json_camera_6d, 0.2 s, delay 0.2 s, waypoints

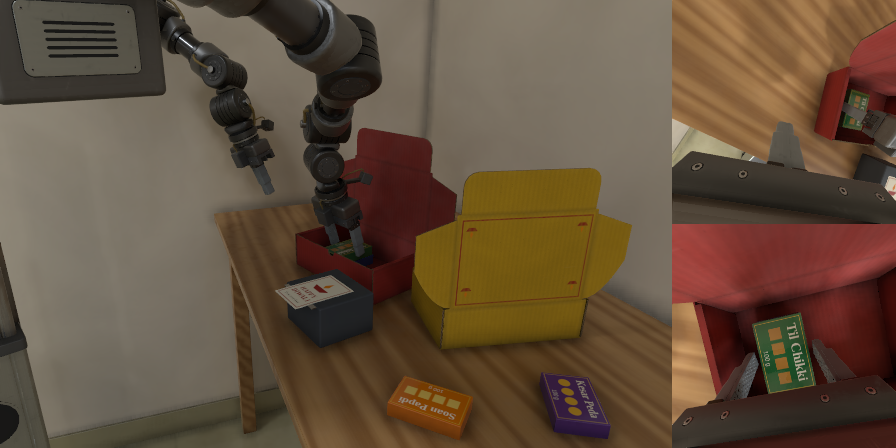R 23 45 1117, 23 83 51, 64 26 -72, 76. L -164 -85 1205, 36 86 36, 63 6 -78, 0. Base. Camera 475, 0 -94 -34
{"right": {"position": [0.023, 0.045, 1.117], "rotation": [0.732, -0.494, 0.469, 0.640, 0.262, -0.723], "gripper": 0.076}, "left": {"position": [-0.164, -0.085, 1.205], "rotation": [0.693, -0.502, 0.517, 0.626, 0.064, -0.777], "gripper": 0.000}, "base": [0.000, 0.000, 0.000]}

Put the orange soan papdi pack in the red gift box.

{"right": {"position": [0.023, 0.012, 1.094], "rotation": [0.732, -0.495, 0.468, 0.638, 0.259, -0.725], "gripper": 0.090}, "left": {"position": [-0.165, -0.085, 1.205], "rotation": [0.693, -0.503, 0.517, 0.626, 0.064, -0.777], "gripper": 0.003}, "base": [0.000, 0.000, 0.000]}
